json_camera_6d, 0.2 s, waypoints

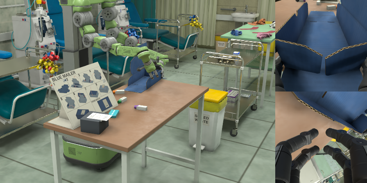R 118 -113 2509, 33 56 76, -28 -71 65, 12, tips 19 -12 146, 18 16 147, -18 12 147, -18 -11 147. L 118 -139 2773, -40 52 -75, -91 -14 38, 126, tips 18 81 139, 18 -74 143, -18 -76 143, -18 83 139. Base. Camera 794, 0 -95 -32
{"right": {"position": [0.118, -0.113, 2.509], "rotation": [-0.901, 0.426, 0.079, -0.279, -0.709, 0.648], "gripper": 0.012, "thumb": [0.019, -0.012, 0.146], "index": [0.018, 0.016, 0.147], "middle": [-0.018, 0.012, 0.147], "ring": [-0.018, -0.011, 0.147]}, "left": {"position": [0.118, -0.139, 2.773], "rotation": [-0.093, -0.842, -0.532, -0.912, -0.143, 0.385], "gripper": 0.126, "thumb": [0.018, 0.081, 0.139], "index": [0.018, -0.074, 0.143], "middle": [-0.018, -0.076, 0.143], "ring": [-0.018, 0.083, 0.139]}, "base": [0.000, 0.000, 0.000]}

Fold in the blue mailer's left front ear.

{"right": {"position": [0.119, -0.097, 2.495], "rotation": [-0.911, 0.191, 0.366, 0.019, -0.867, 0.498], "gripper": 0.010, "thumb": [0.019, -0.008, 0.146], "index": [0.018, 0.018, 0.147], "middle": [-0.018, 0.007, 0.147], "ring": [-0.018, -0.006, 0.147]}, "left": {"position": [0.115, -0.135, 2.774], "rotation": [-0.104, -0.839, -0.534, -0.910, -0.136, 0.392], "gripper": 0.124, "thumb": [0.018, 0.067, 0.144], "index": [0.018, -0.045, 0.149], "middle": [-0.018, -0.025, 0.148], "ring": [-0.018, 0.027, 0.148]}, "base": [0.000, 0.000, 0.000]}
